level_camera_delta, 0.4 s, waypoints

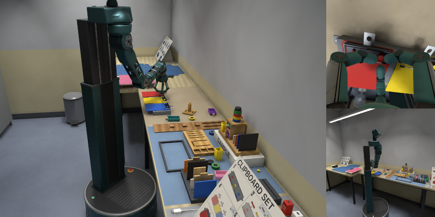R -5 715 1958, -1 100 -1, -16 -1 -99, 17, tips 0 -17 136, 15 8 137, -15 8 136. Base. Camera 1569, 0 40 92, 100 -1 0

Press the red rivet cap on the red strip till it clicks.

R500504499500500500485t500508500i492496499m507496500 B500500500
